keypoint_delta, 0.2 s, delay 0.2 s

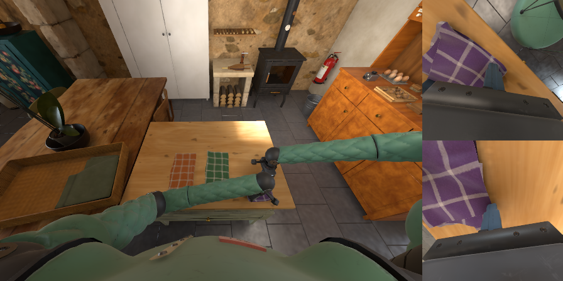R 312 814 402, 0 100 0, -10 0 100, 0. L 231 814 266, 0 100 1, -87 0 -50, 0. Base. Head 0 50. Camera 1608, 0 77 64, 100 0 0

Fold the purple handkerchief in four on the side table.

R512501499501499496500499505 L491501499499501499499501499
